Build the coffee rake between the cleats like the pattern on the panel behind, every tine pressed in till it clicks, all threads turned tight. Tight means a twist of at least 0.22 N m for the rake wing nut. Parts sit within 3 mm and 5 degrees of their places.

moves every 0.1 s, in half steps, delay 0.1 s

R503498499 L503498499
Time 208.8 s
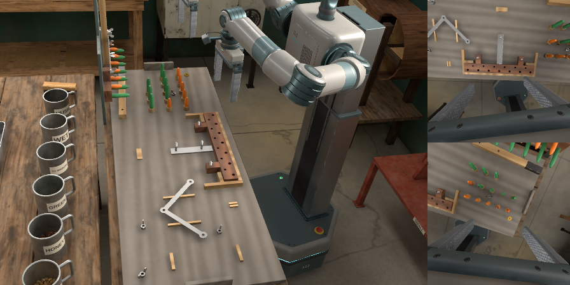C540 R488725707500600500461500592128e534635776 L529726597500600500461500592128e580672531

hold
R500498500499500502500
R495496502498498506500
R487496506495498509500
R478494507493496512500e509504516 L504498501
R471492509492496516500e512504519
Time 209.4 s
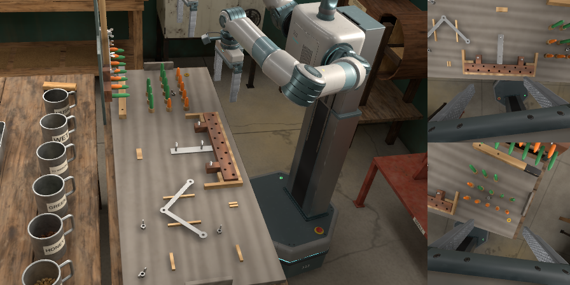C540 R486725707496600498460501592128e535636778 L529726597500600500461500592128e580672531

R464490510490494520500e515504523
R460488511487492523500e519510530
R453484512486490527500e522514538
R448480513484488530500e525518541
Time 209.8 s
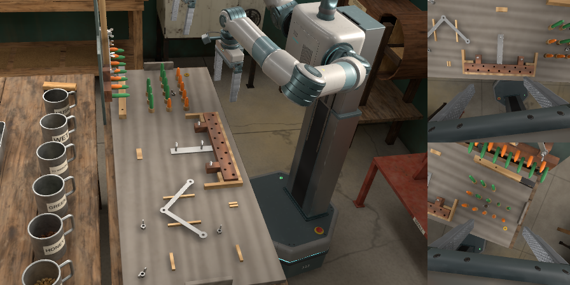C540 R479723709484598490456502590128e538637783 L529726597500600500461500592128e580672531

R444476513483486534500e528522547
R442472513483484539500e531526550
R440466512482482542500e532532552
R440458507481480546500e533536555
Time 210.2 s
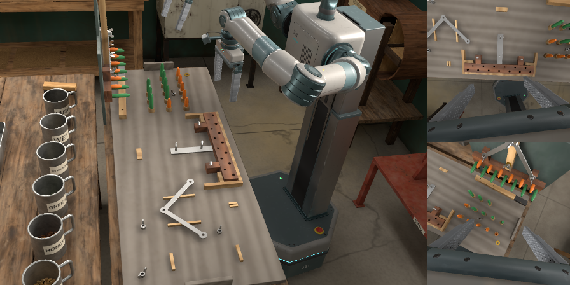C540 R469719712465591478447500585128e544641792 L529726597500600500461500592128e580672531

R442452506482476549500e532544557
R446444501481474551500e532548557
R450438496482472555500e532554557
R456430492484468560500e531558554
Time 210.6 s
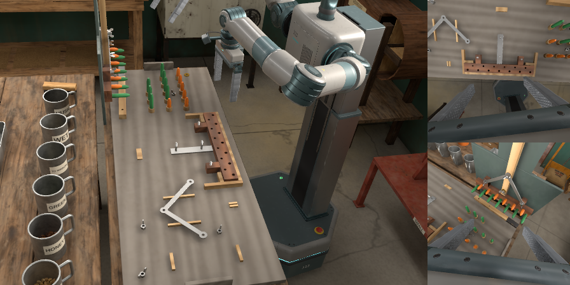C540 R459711712446575462436492577128e550650803 L529726597500600500461500592128e580672531

R464422489486466565500e527564553
R474414484489464569500e524568550
R484406481492462574500e521570546
R496402477497460578500e516574542
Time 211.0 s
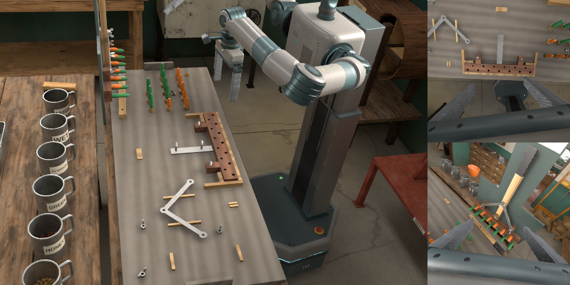C540 R453697710431547444428470563128e555661812 L529726597500600500461500592128e580672531

R509400476501458584500e511578538
R523400472506458588500e506582534
R537402469510458593500e500586530
R554408465512460599500e493588525
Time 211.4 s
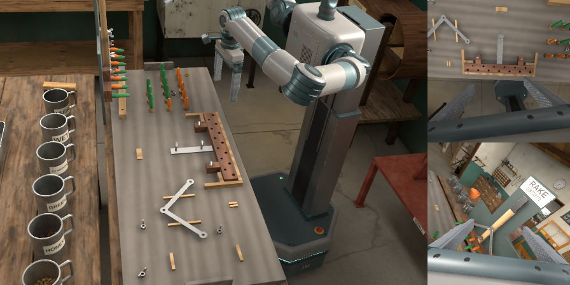C540 R455681706432513428439435545128e558673818 L529726597500600500461500592128e580672531

R568418459515460602500e487584519
R588432454519460605500
R604446449522460608500
R618464446519460610500e470580501
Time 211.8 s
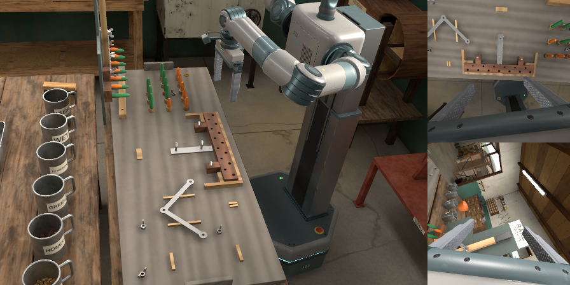C540 R468669699452486413481405526128e556686821 L529726597500600500461500592128e580672531

R628482443519460610500e463578497
R637504442519458610500e457572490
R641526443521458610500e454562487
R644548447522456608500
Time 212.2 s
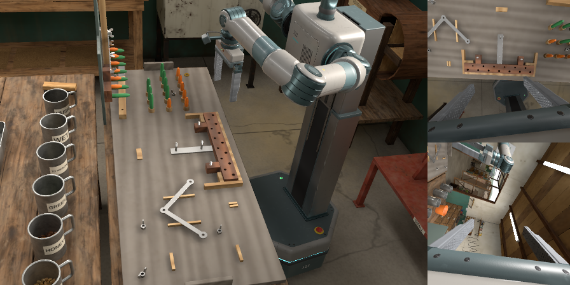C540 R489668689487476404538409517128e550698820 L529726597500600500461500592128e580672531

R642566450520456608500
R636584457520454606500e443550470 Le497504501
R626602466519452605500e439542469
R616616475520448606500e433530462
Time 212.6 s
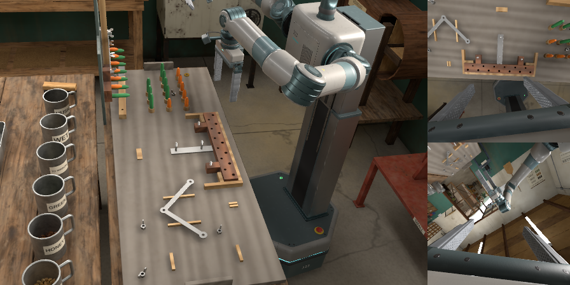C540 R511680682522490403579443523128e543706816 L529726597500600500461500592128e580672531

R607632482523444609500e431524457
R579632493523446598500e434516459
R559632503523446594500e435508457
R540632513524446590500e436500453
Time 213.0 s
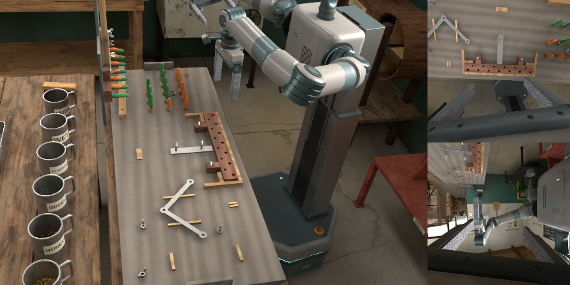C540 R526702680548523415588492547128e532709810 L529726597500600500461500592128e580672531

R522626521526448586500e442494455
R502620529528448581500e444488456
R487610536528450574500e448482457
R471598538529452571500e450480456
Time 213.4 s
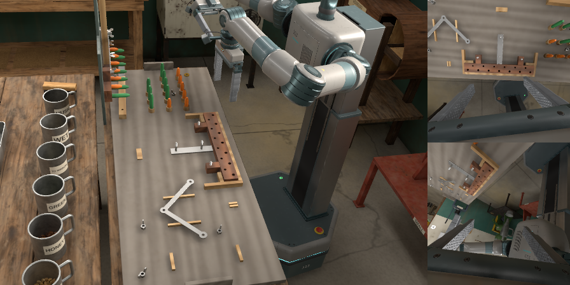C540 R527723684551559437565522573128e523707803 L529726597500600500461500592128e580672531

R459584542529454566500e456476458 Le497502503
R452570544530456562500e460472459
R445558544530460556500e463470461
R443544545532464552500e465472461
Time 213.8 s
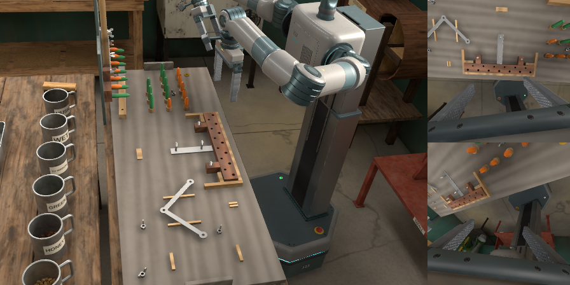C540 R519737692537584461534527590128e517703797 L529726597500600500461500592128e580672531

R439530543529468547500e470474465
R440520540529470543500e472472466
R444512537527474538500e477472470
R449506534526476533500e480472473
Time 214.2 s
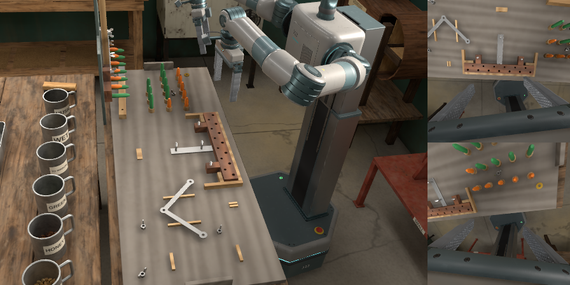C540 R509742699519596481510517598128e513698792 L529726597500600500461500592128e580672531

R452500531523480530500e483478477
R460496528521484525500e486480480
R466494522516488521500e489484483
R474494518513490516500e491484484
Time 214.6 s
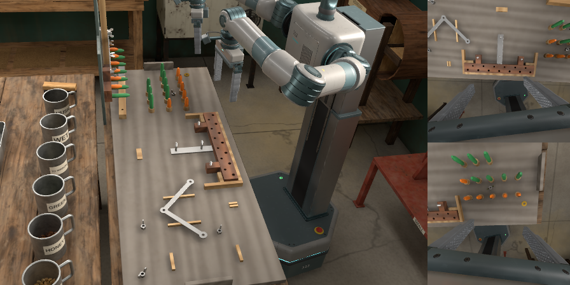C540 R501742704506600495498505600128e511694789 L529726597500600500461500592128e580672531

R481494512510492512500
R489494507
R495496502
R500496500501500503500
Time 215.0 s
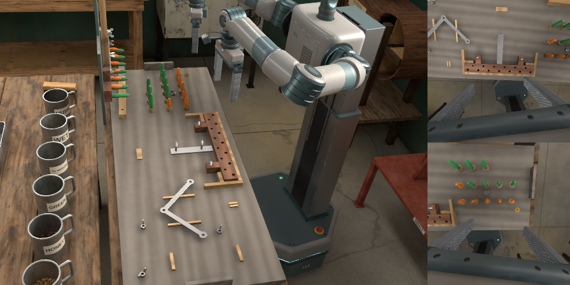C540 R498741705501600500495501600128e510693787 L529726597500600500461500592128e580672531

hold
hold
hold
hold
hold
